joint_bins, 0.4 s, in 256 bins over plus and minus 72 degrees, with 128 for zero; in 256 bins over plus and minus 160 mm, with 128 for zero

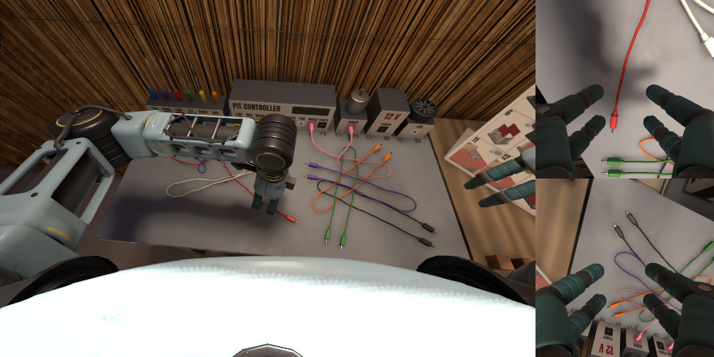R joints 67 122 -55 135 109 -92 -90, 261 -417 213, 0 0 -100, -30 95 0, 40, tips 18 -28 131, 19 28 131, -19 28 131, -19 -28 131. L joints 73 18 -87 119 74 -96 -102, 302 -11 75, 0 1 -100, 93 -37 0, 41, tips 19 29 131, 19 -29 131, -19 -29 131, -19 29 131. Torso joints 713. Base. Head 0 63. Camera 115 -2 543, 45 0 -89, 0 -100 0

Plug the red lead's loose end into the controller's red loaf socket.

128 128 128 128 128 128 128 90 128 128 128 128 128 128 128 128 128 128 128 128 126 119 123 125 124 130 126 93 128 128 128 128 128 128 128 128 128 128 128 128 128 128 128 128 128 128
